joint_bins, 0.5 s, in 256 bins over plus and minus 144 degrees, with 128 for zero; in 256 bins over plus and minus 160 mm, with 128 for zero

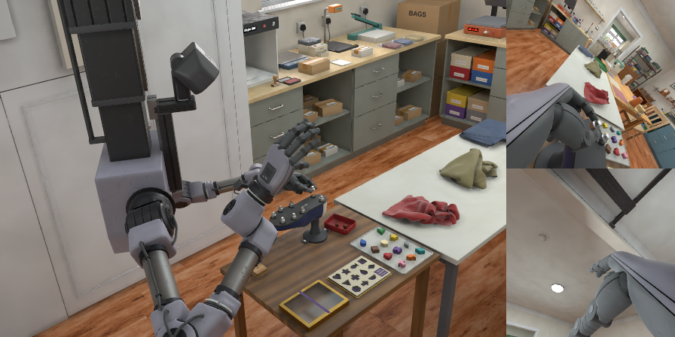R joints 14 71 139 -41 -36 125, 429 -272 720, 91 40 9, 0 -23 97, 96, tips 15 -12 123, 26 105 124, 5 106 125, -16 106 122, -40 102 103. L joints 4 34 97 48 -30 76, 605 399 205, 62 -74 -28, -71 -67 20, 5, tips 15 -32 124, 22 -60 126, 5 -44 67, -12 -42 59, -27 -39 53. Torso joints 470. Base. Camera 178 -1334 1232, 10 88 -46, 99 -15 -7

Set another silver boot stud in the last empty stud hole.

128 128 128 128 128 128 255 128 128 128 128 128 128 128 128 128 128 128 128 128 128 128 128 127 126 129 129 125 0 128 128 128 128 128 128 128 128 128 128 128 128 128 128 128 128 128 128 128
